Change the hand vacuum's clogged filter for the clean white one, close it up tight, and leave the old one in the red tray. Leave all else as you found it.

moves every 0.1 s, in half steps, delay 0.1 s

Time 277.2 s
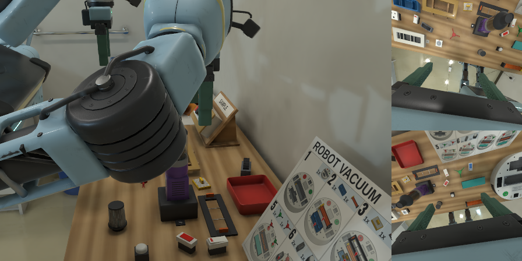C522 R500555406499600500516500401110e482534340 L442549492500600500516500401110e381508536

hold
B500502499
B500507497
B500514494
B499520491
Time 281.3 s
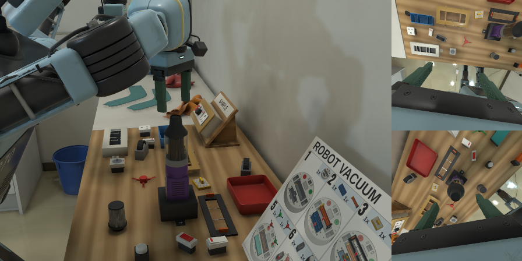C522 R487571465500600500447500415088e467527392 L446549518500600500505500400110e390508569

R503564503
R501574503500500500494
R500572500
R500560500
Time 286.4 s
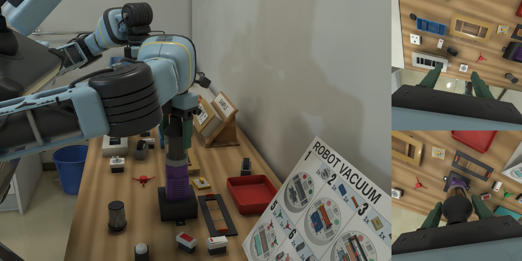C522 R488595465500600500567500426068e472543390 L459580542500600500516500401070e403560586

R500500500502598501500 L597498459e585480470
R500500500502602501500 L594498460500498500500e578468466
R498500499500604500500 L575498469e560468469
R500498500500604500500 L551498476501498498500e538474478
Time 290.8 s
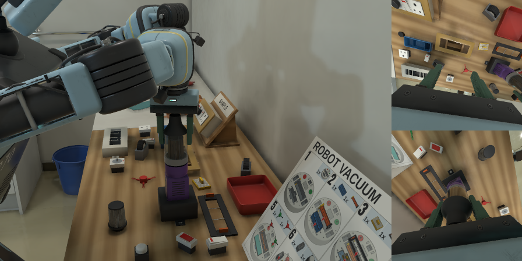C522 R487594465500600501400500501058e470534390 L484580531500600500518500402070e427552576

R500498500498398499500
R500498500498398499500
R500496500498396499500
R500496500498396499500
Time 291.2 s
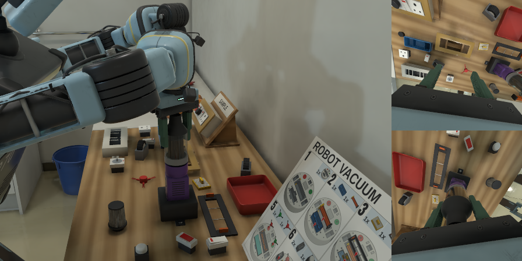C522 R487594465500600500422500437058e471538390 L484580531500600500518500402070e427552576

R500496500500398500500e503508499
R500496500500398500500
R500496500498396499500
R500496500498396499500
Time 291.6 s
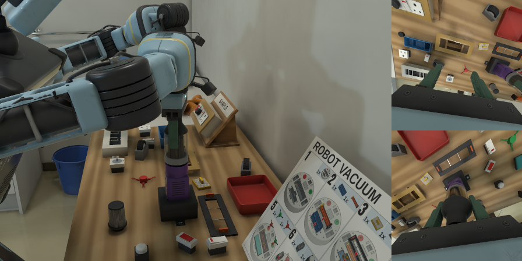C522 R487594465499600500500500400058e472541390 L484580531500600500518500402070e427552576

R500496500500398500500
R500496500501398498500
R500496500501396498500e501502498
R500494500500402500500
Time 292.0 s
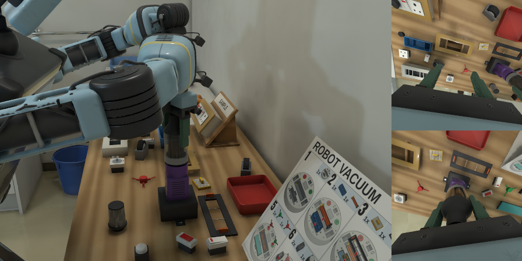C522 R487594465500600500564500423058e473544390 L484580531500600500518500402070e427552576

R500480500498436499500
R500462500498476499500
R499436502500496500500
R498418499
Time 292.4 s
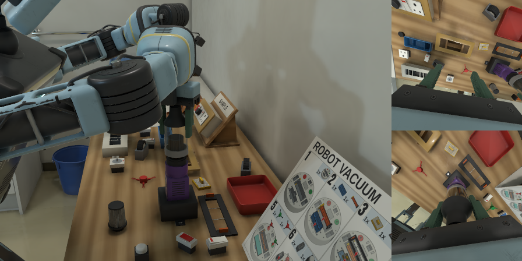C522 R488587465500600500593500462058e472542390 L484580531500600500518500402070e427552576

R498422499
R500438500
R502464501
R500488500
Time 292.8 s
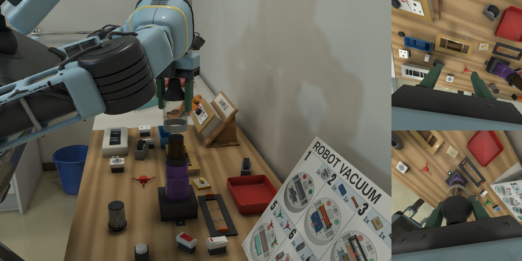C522 R487572465500600500592500462058e470534392 L484580531500600500518500402070e427552576

hold
hold
R505500478500504500500 L501502475
R509500452500508500500 L504504449
R513500426500510500500 L506504422
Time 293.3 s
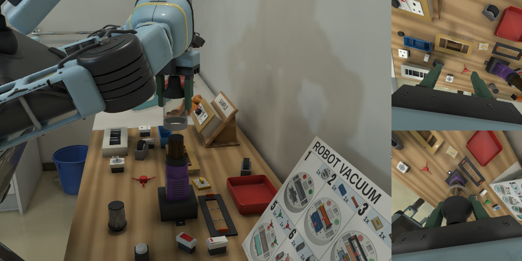C522 R488571463500600500592500461058e470534391 L484580529500600500518500402070e428552575

R513500412500512500500e503500417 L505504405e545472464
R513500406500514500500e498500411 L505506399e547468456
R510498407499514502500e493504414 L506506401e555482452
R512498407499514502500e491506415 L506508401e554490442
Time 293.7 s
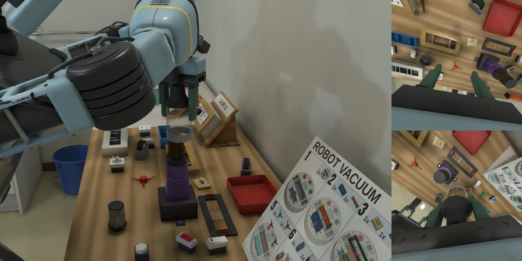C522 R490572445500600500588500452058e470534373 L485581510500600501518501402070e438547567

R515500406500514500500e486506418 L506508401
R515500406500512500500 L506506401
R515500406499512502500 L504506401
R514498408498514499500 L506506401
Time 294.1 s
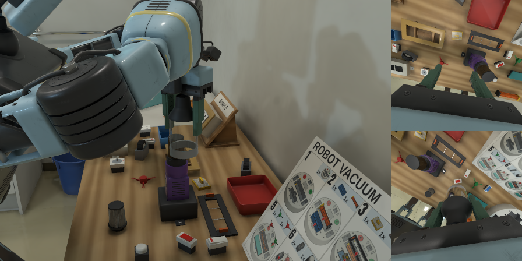C522 R493571424500600501583500444058e467536354 L486583488500600501518501402070e450546554

R512500414498514499500 L506506408
R508500433500510500500 L504506428
R506498456500506500500 L501504450e517492459
R502498480 L501502477
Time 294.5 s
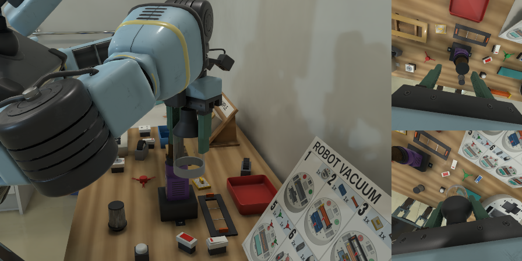C522 R496572407500600500577500437058e462539340 L487584470500600501518501402070e459545538

R501500496
hold
L500500500
L498502499500500500496
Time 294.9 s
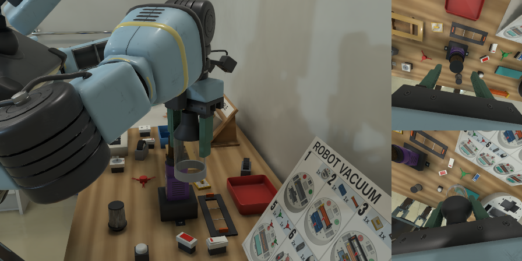C522 R496571403500600500576500435058e461539339 L488585465500600500518500402070e460544536

L500518500
L501538503500500500482
R500500500 L501554504
L499558502
